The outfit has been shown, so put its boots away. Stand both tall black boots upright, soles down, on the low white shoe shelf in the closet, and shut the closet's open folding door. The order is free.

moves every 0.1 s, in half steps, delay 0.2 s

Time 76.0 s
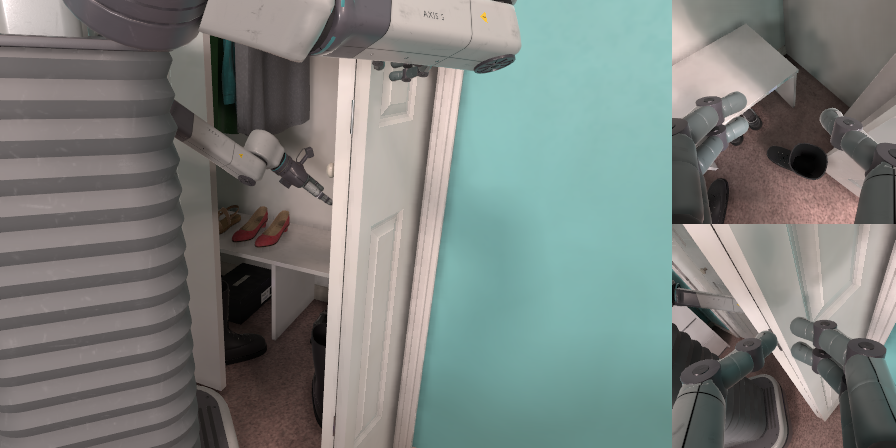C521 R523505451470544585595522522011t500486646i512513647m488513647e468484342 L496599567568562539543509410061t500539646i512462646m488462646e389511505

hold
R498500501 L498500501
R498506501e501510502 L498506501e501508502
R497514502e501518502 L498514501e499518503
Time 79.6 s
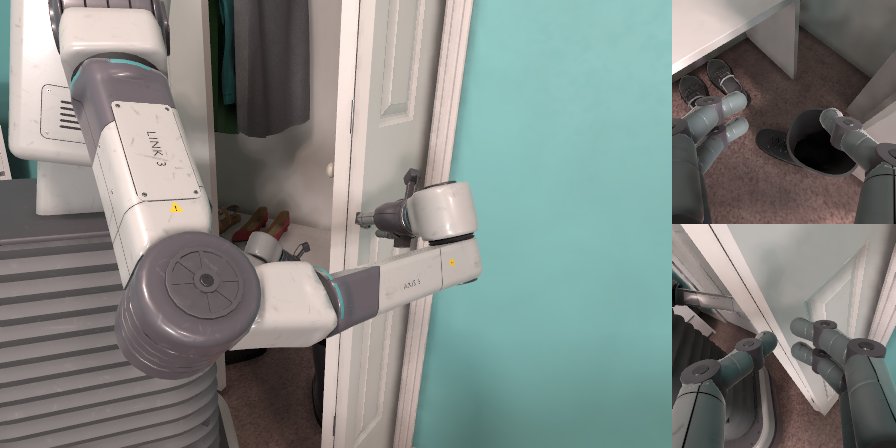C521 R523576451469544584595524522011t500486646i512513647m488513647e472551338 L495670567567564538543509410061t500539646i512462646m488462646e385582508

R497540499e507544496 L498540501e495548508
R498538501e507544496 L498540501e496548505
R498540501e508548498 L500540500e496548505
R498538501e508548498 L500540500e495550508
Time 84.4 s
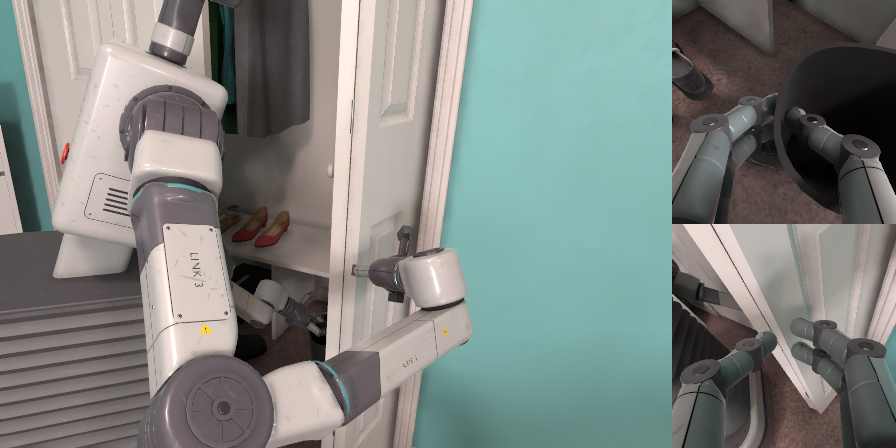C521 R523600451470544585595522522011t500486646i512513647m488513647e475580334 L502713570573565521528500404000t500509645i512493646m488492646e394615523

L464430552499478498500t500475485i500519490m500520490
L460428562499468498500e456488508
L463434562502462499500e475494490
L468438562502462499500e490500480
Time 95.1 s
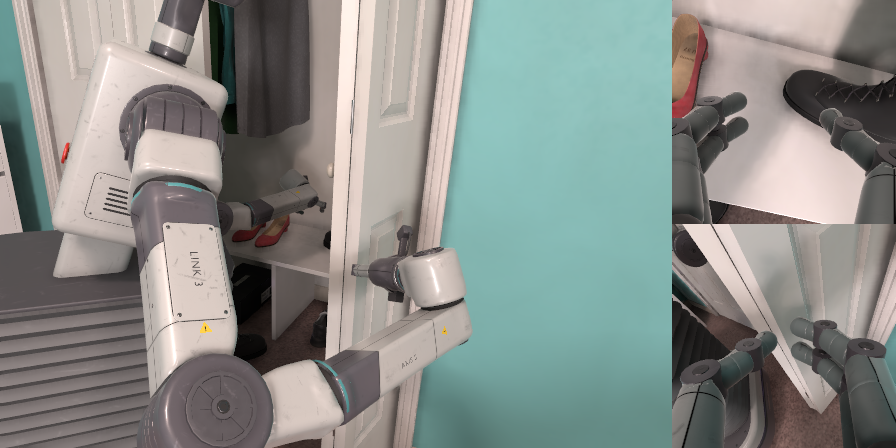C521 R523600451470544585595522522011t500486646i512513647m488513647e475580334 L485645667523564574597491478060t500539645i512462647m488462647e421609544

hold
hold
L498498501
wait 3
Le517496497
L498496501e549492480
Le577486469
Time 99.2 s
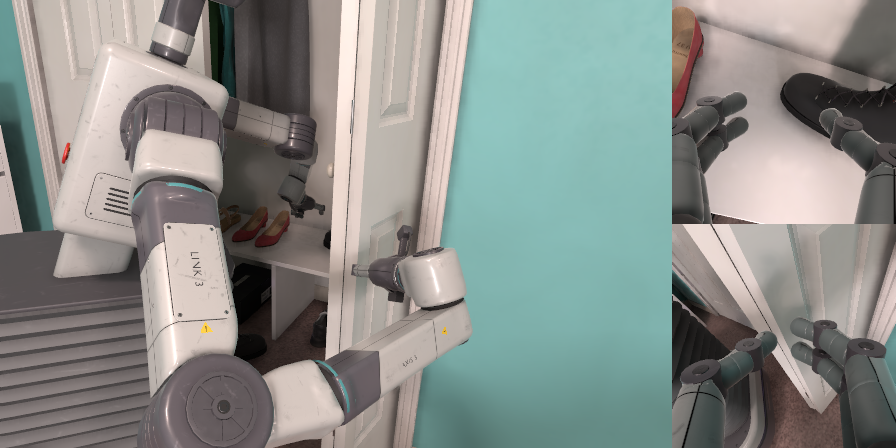C521 R523600451470544585595522522011t500486646i512513647m488513647e475580334 L484649668526559576596483480060t500539645i512462647m488462647e477554550

L479530496508490483500
L472532493507486484500
L465536489507482484500
L454540479506478487500
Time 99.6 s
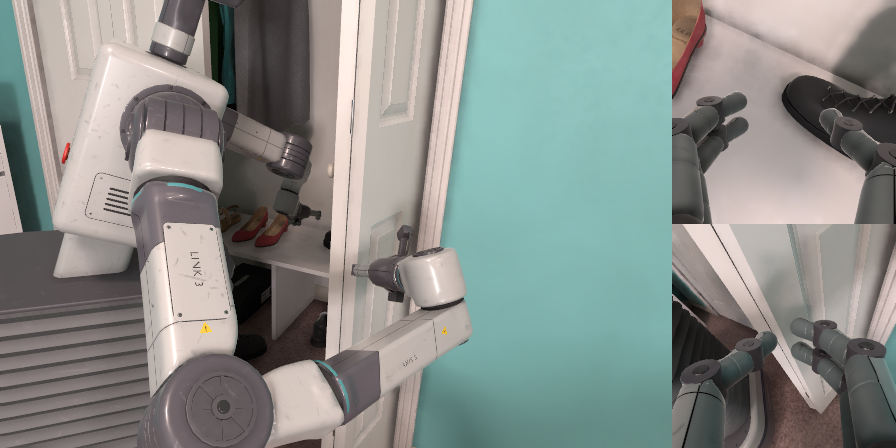C521 R523600451470544585595522522011t500486646i512513647m488513647e475580334 L481656668528552581595471486060t500539645i512462647m488462647e473566546

L444542471505472490500
L434538465504468495500
L427538458500464500500
L426532456499462506500
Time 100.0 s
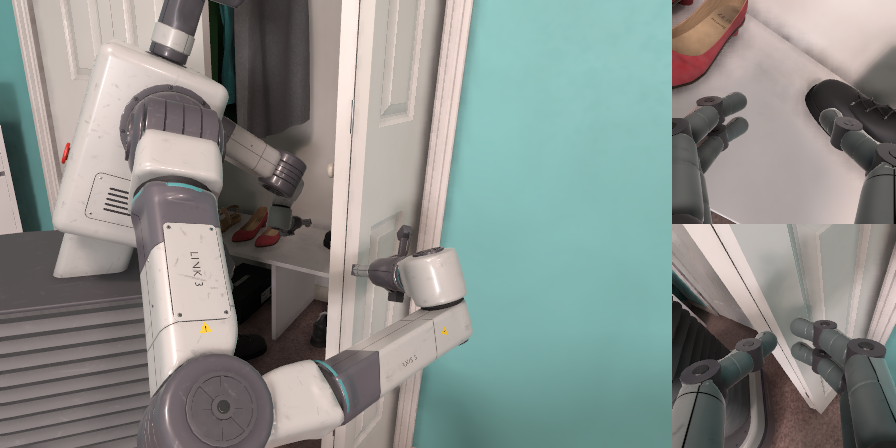C521 R523600451470544585595522522011t500486646i512513647m488513647e475580334 L470665664517547587593463502060t500539645i512462647m488462647e470576540

L428528455495462508500
L428526455492462510500
L430520459489462509500
L432520457487464510500
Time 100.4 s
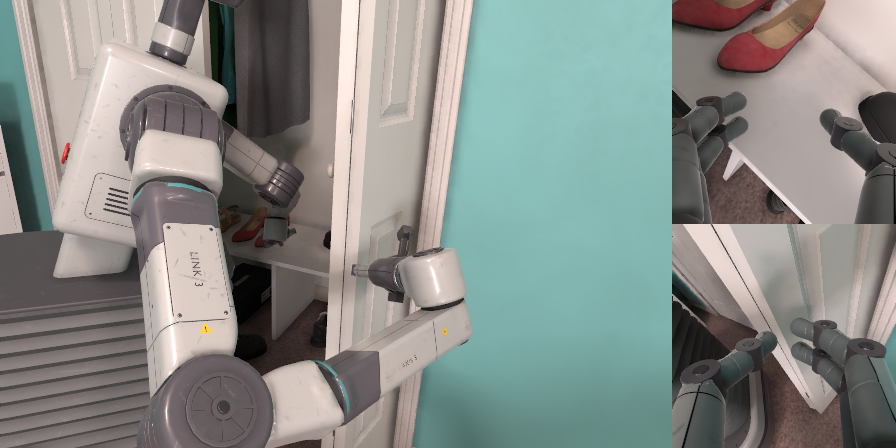C521 R523600451470544585595522522011t500486646i512513647m488513647e475580334 L454672655491549587591467527060t500539645i512462647m488462647e468581533

L431518456485464509500
L430518454484466508500
L432516457483466506500
L430516459481466507500
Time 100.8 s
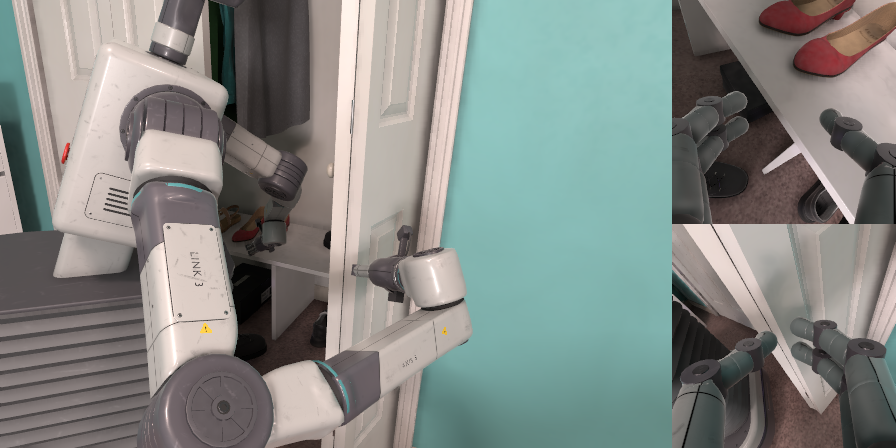C521 R523600451470544585595522522011t500486646i512513647m488513647e475580334 L438677647466555577582477552060t500539645i512462647m488462647e471577536

L432516457479466504500
L434518458478468502500
L441518461479472501500
L449520466483476499500
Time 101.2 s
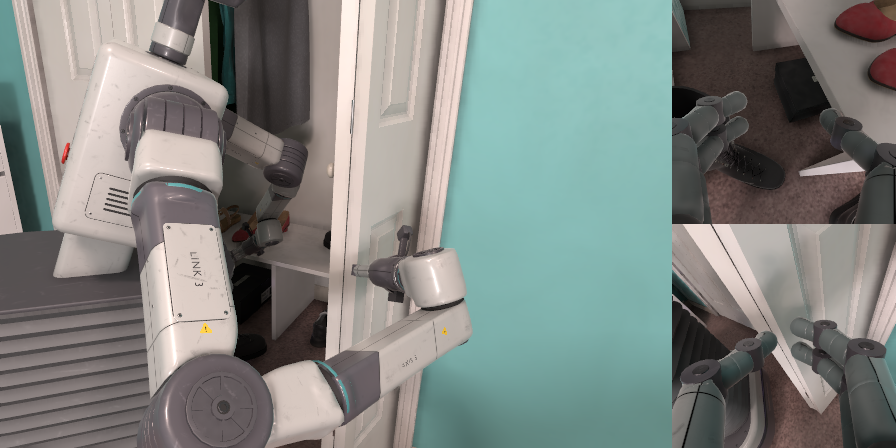C521 R523600451470544585595522522011t500486646i512513647m488513647e475580334 L423681638448562559568489573060t500539645i512462647m488462647e472571545

L460518473487482498500
L470518481490488499500
L480518491493492500500
L491510496
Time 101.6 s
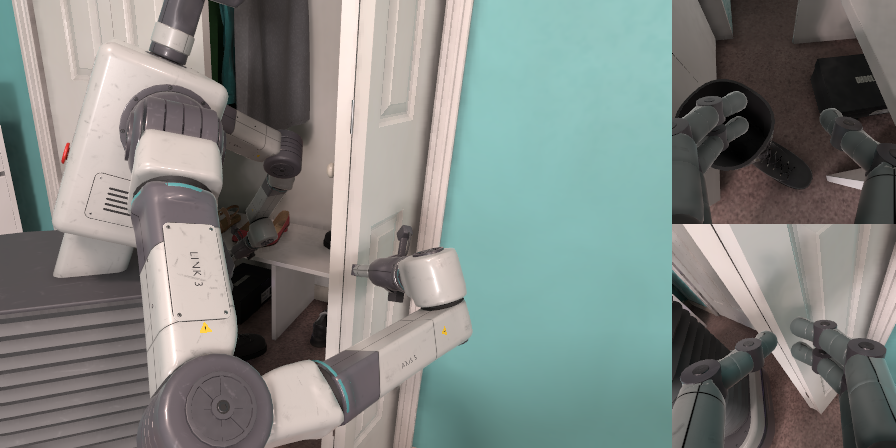C521 R523600451470544585595522522011t500486646i512513647m488513647e475580334 L413686631439567542556498583060t500539645i512462647m488462647e469567555

hold
hold
hold
L493512500t500497500i500503500m500503500
L486528504t500495500i500505500m500505500
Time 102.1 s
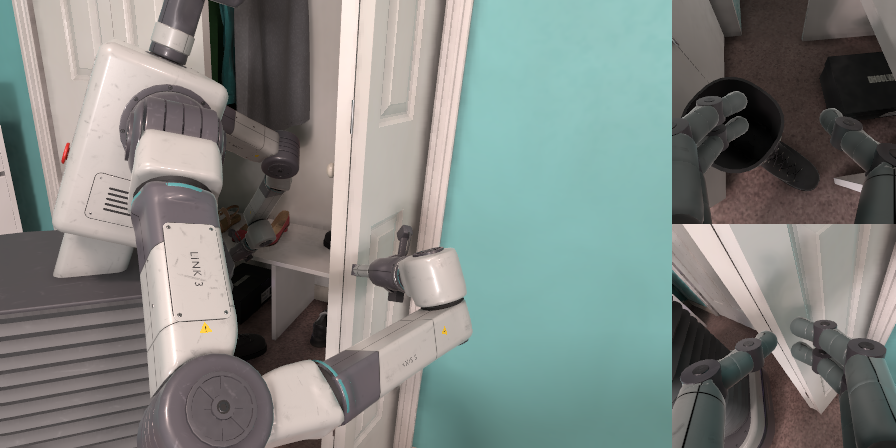C521 R523600451470544585595522522011t500486646i512513647m488513647e475580334 L411688630438568539554500584060t500539645i512462647m488462647e467568557

L483544506499502498500i500505500m500505500
L484552508t500495500i500505500m500505500
L481558507t500495500i500505500m500505500
L484556508t500495500i500505500m500505500
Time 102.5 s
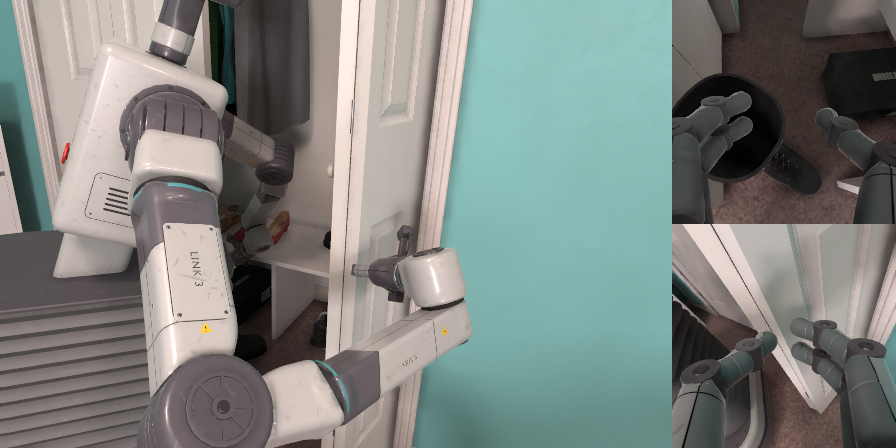C521 R523600451470544585595522522011t500486646i512513647m488513647e475580334 L409695632439569539554500584052t500535645i512466647m488466647e463573558

L484552508t500495500i500506500m500505500
L488546507t500495500i500506500m500505500
L489538505t500495500i500506500m500506500
L490528504t500495500i500506500m500506500
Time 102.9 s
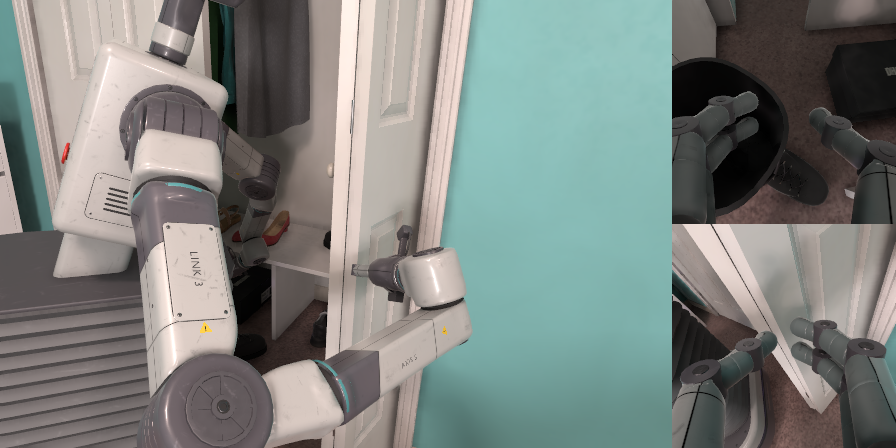C521 R523600451470544585595522522011t500486646i512513647m488513647e475580334 L406707633439569539554500584041t500529645i512472647m488471647e453585559

L492520502t500495500i500502500m500506500
L495512503t500495500i500500499m500506500
Lt500495500m500506500
L500500500t500495500m500506500
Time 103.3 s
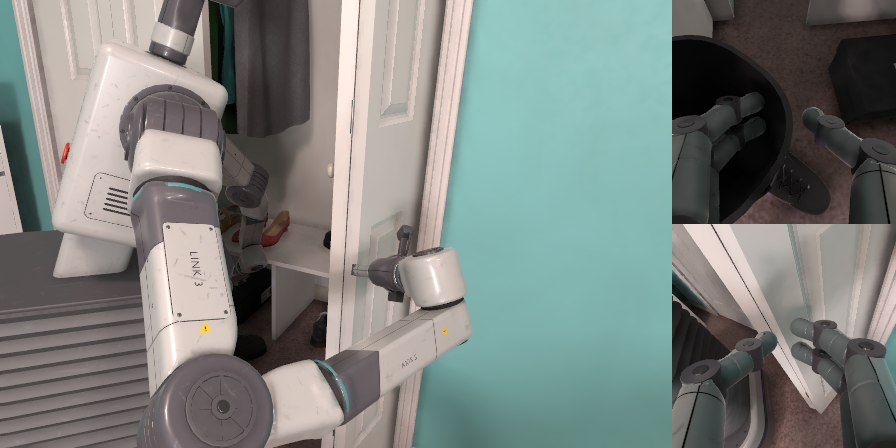C521 R523600451470544585595522522011t500486646i512513647m488513647e475580334 L404713634439569539554500584029t500523645i512476647m488478647e444591560

Lt500495500m500506500
Lt500495500i500499500m500506499
Lt500495500m500506499
Lt500495500m500503499
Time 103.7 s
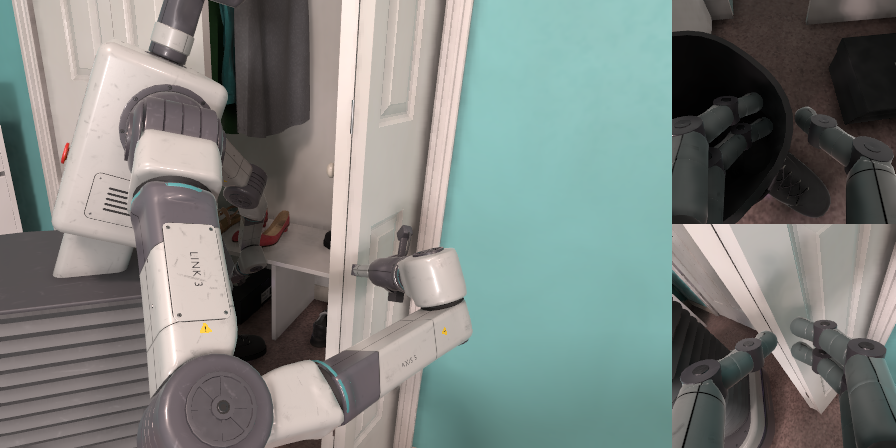C521 R523600451470544585595522522011t500486646i512513647m488513647e475580334 L404713634439569539555500584021t500517645i512475646m488484647e443592560

Lt500495500m500501500
Lt500495500
Lt500495500
Lt500495500
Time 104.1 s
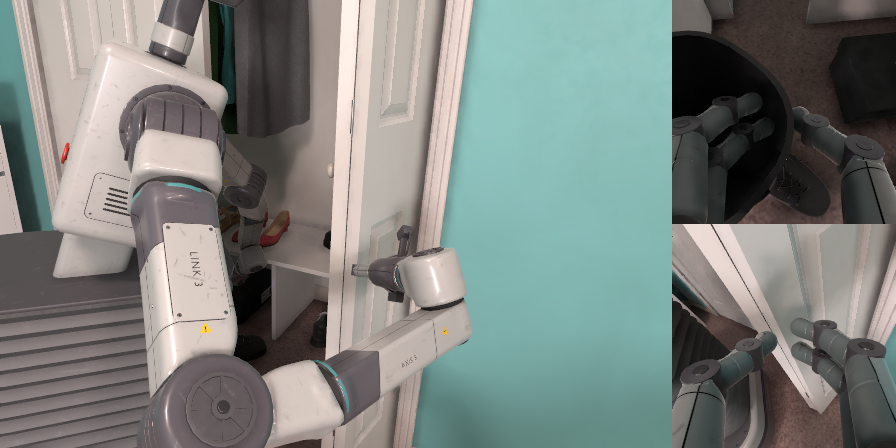C521 R523600451470544585595522522011t500486646i512513647m488513647e475580334 L404713634439569539555500584014t500511645i512474646m488485647e443592560

Lt500498499i500501500m500503499
Lt500497498i500504500m500506498
Lt500495497i500506499m500508497
Lt500494497i500506499
Lt500494497m500509497
L501494502t500493497i500506499
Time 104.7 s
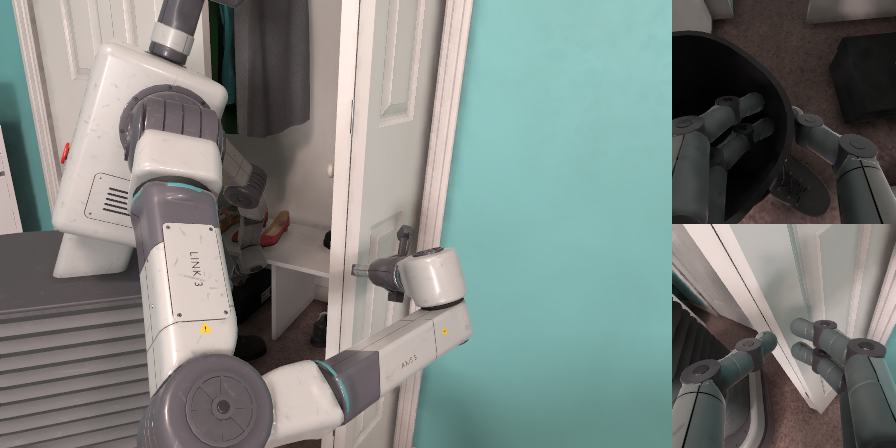C521 R523600451470544585595522522011t500486646i512513647m488513647e475580334 L404713634439569539555500584009t500507645i512476646m488485647e443592560

L501488502t500492496m500510497
L501478502t500491496i500506498
L497468502t500490495i500506498m500509497
L497458502t500489495m500510497
L497446502t500488494i500505499m500511496
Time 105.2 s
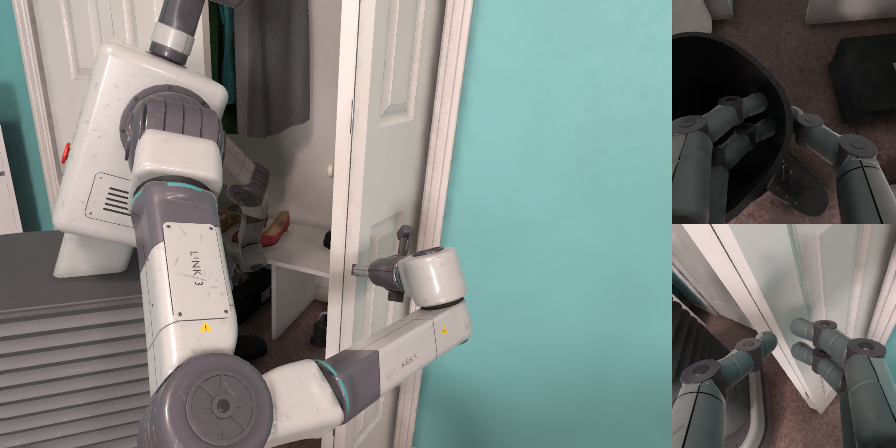C521 R523600451470544585595522522011t500486646i512513647m488513647e475580334 L404711635440569539555500584006t500507645i512479646m488487646e445590560

L497448499501502502500
L497468499t500488494i500507499m500513495
L499486498t500488494i500507498m500515494
Li500507498m500516493
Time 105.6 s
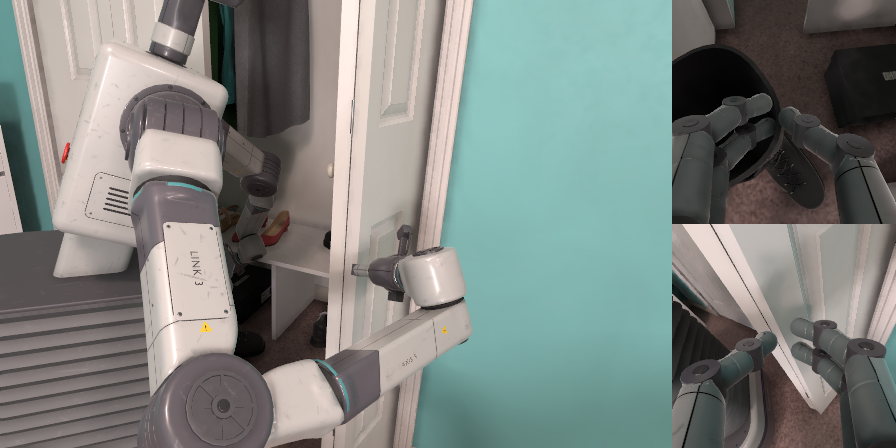C521 R523600451470544585595522522011t500486646i512513647m488513647e475580334 L403703635439569540555500583002t500504644i512483645m488487647e453583560

Lt500487494i500508497m500517493
L507490496t500487493i500509497
L520484490t500486492m500518492
L536478482t500484492i500509497m500519492
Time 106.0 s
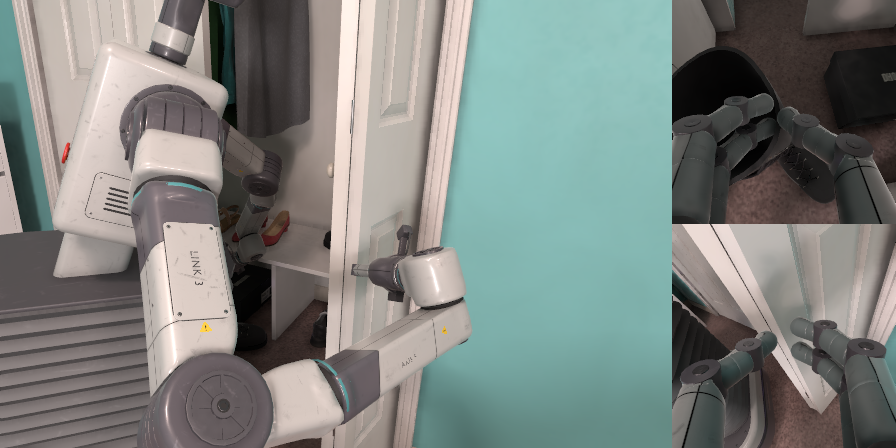C521 R523600451470544585595522522011t500486646i512513647m488513647e475580334 L403702635439569540555500583000t500503644i512484645m488488647e454582560

L551478476
L566484469t500483490i500509496m500521490
L572492465t500482489i500510496m500522490
L569498467
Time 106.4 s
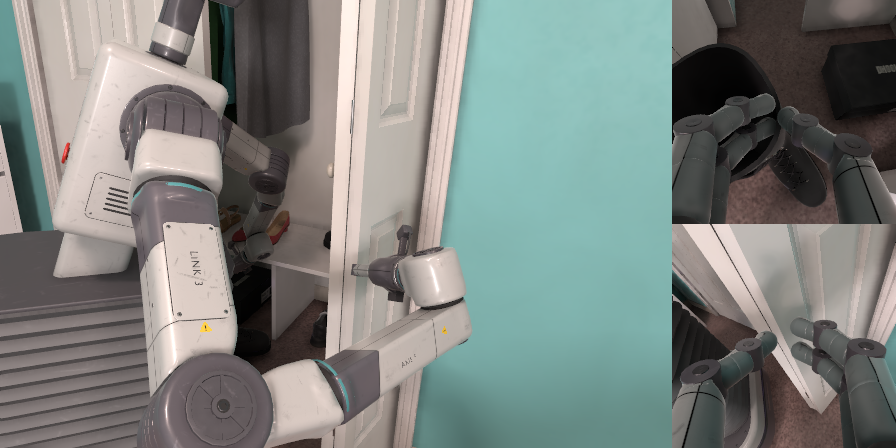C521 R523600451470544585595522522011t500486646i512513647m488513647e475580334 L412699631439569540555500583000t500503645i512485645m488487648e459579557

L556506473t500481489i500512496m500523489
L538512481
L520514495t500480488i500512496m500524488
L507510512t500479487i500507497m500526487
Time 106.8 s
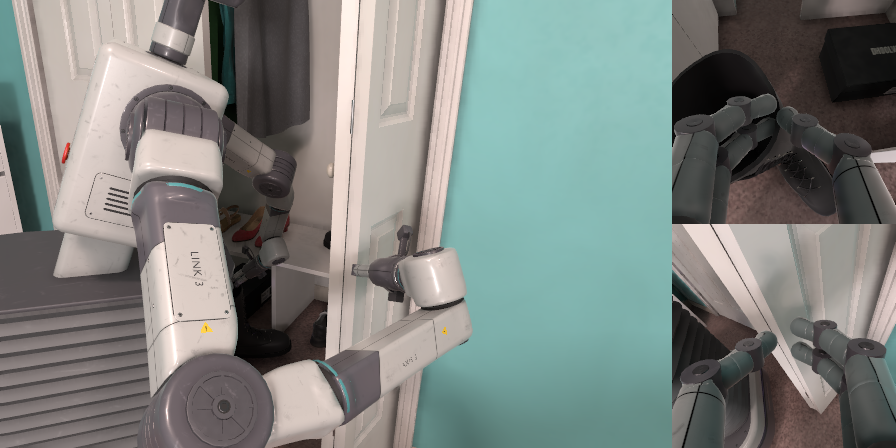C521 R523600451470544585595522522011t500486646i512513647m488513647e475580334 L425701624439569540555500583000t500502644i512490643m488488647e464579549

L498510532t500478486
L494514548
L492516556
L493520558
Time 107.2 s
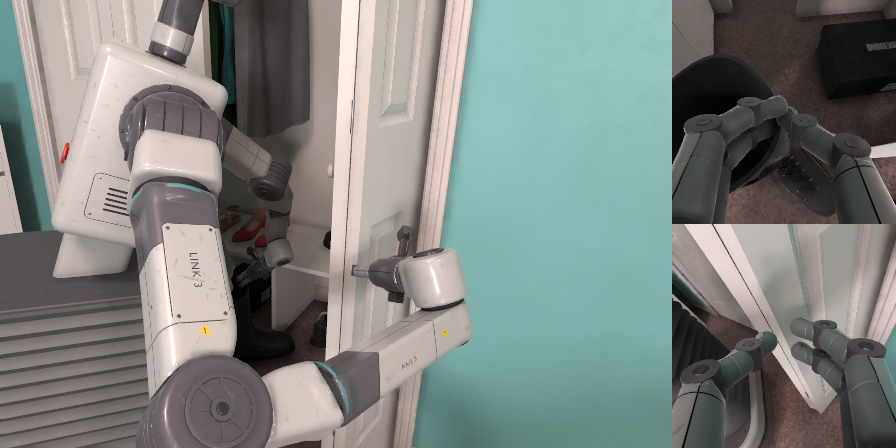C521 R523600451470544585595522522011t500486646i512513647m488513647e475580334 L427702628439568540555500583000t500502644i512495641m488488647e461582550

L491524557
L490522541
L488518515t500475484m500526489
hold
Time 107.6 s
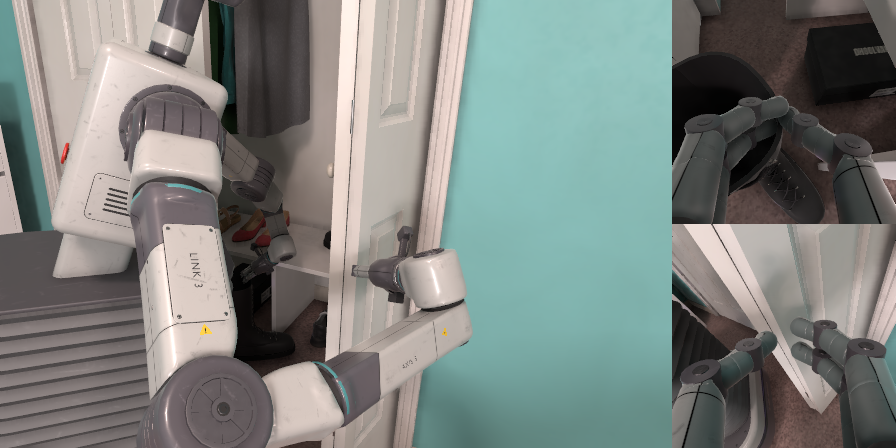C521 R523600451470544585595522522011t500486646i512513647m488513647e475580334 L428704641439568540555501584000t500504645i512496641m488487647e448587561

hold
hold
L491510496t500485492i500502499m500515495
L492504495t500499500i500501500m500502500
L492500495t500501500i500499500m500499500
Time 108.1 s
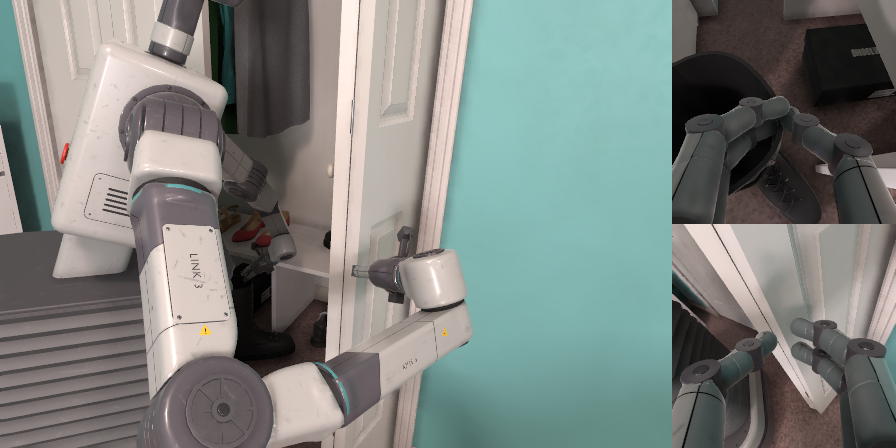C521 R523600451470544585595522522011t500486646i512513647m488513647e475580334 L428705643439568540555501584000t500504645i512496641m488487647e442589565

L495496496t500501500i500498500m500498500
L496488498501504497500t500501499i500496501m500497500
L499482494500508496500t500501499i500496501m500497500
L504480491497516495500t500511499i500488503m500492500
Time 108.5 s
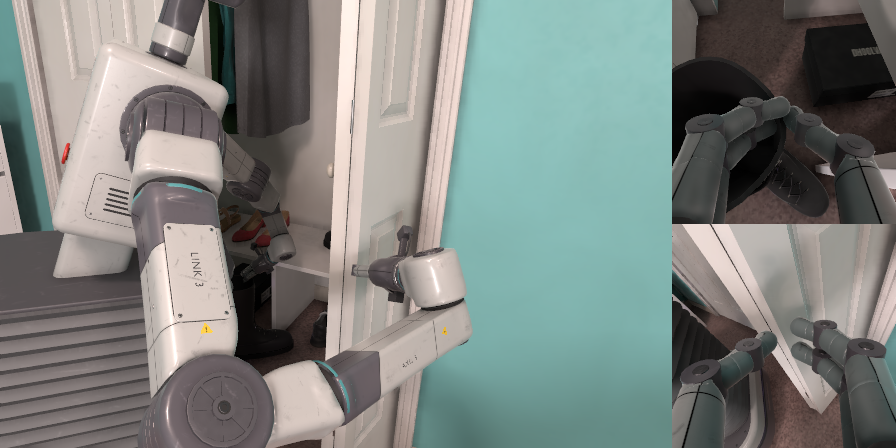C521 R523600451470544585595522522011t500486646i512513647m488513647e475580334 L428705642439569540555501584000t500507646i512496640m488486647e445588564

R499498498 L506482487494526494500t500520499i500480504m500488499
L510484482493530493500t500526498i500475504m500484499
L510488482493532493500t500519500i500478503m500486500
L509494485493534493500t500509501i500487502m500492500
